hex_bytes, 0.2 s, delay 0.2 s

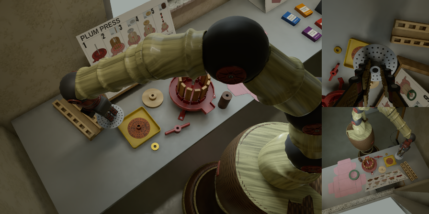R -174 822 406, 12 97 22, -86 0 51, 20. Base. Camera 1831, 2 88 47, 100 -2 0

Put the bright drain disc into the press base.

5C37877E28C37FCACBEAA800800800
